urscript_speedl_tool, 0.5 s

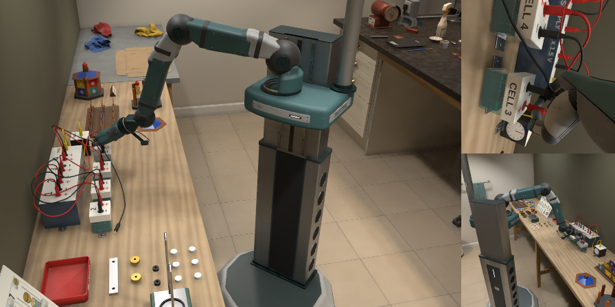R -492 855 1536, -53 58 62, -76 0 -65, 0, tips 16 35 107, 19 54 110, 7 46 63. Base. Camera 947, 1 50 86, 100 -1 0

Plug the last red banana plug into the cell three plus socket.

speedl(in_tool([0.024, -0.004, 0.016, 0.00, 0.00, 0.00]), a=5)
rq_move(255)
set_thumb([0.000, 0.000, 0.000])
set_index([0.000, 0.000, 0.000])
set_middle([0.000, 0.000, 0.000])
set_base([0.000, 0.000, 0.000])
